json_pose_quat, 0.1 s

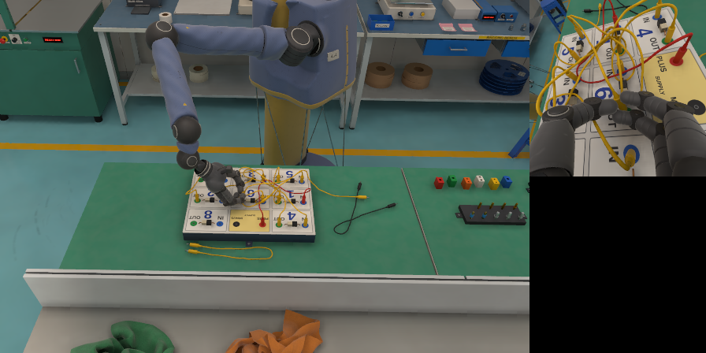R 350 -815 71, 39 53 -75, 58 -77 -25, 0, tips 0 -11 160, 15 12 162, -15 3 157. Base. Camera 1166 -1551 1194, -50 53 -68, 71 70 2
{"arm": {"position": [0.350, -0.815, 0.071], "rotation": [0.217, -0.900, -0.256, -0.279], "gripper": 0.000, "thumb": [0.000, -0.011, 0.160], "index": [0.015, 0.012, 0.162], "middle": [-0.015, 0.003, 0.157]}, "base": [0.000, 0.000, 0.000]}

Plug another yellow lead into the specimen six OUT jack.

{"arm": {"position": [0.349, -0.817, 0.067], "thumb": [0.000, -0.004, 0.155], "index": [0.015, 0.003, 0.158]}}
